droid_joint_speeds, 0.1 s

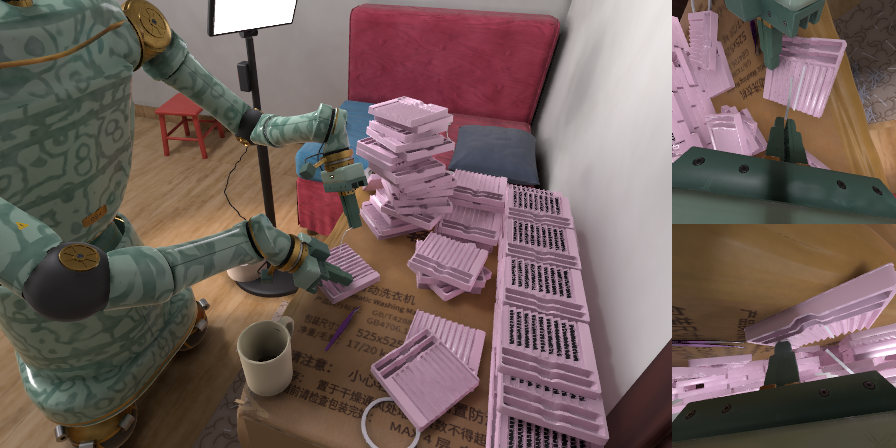R joints 87 5 -101 74 25 -49 88, 669 99 29, 66 41 -63, -53 85 0, 0. L joints 51 29 -22 100 74 -98 109, 652 208 91, 40 -32 -86, -67 54 -51, 3. Torso joints 74. Camera 843 -445 606, -27 75 -61, 94 34 0

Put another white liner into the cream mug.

[0.00, 0.00, 0.00, 0.01, 0.00, 0.00, 0.00, 1.00, 0.21, 0.11, -0.01, 0.14, 0.33, -0.20, -0.19, 0.95, 0.000]
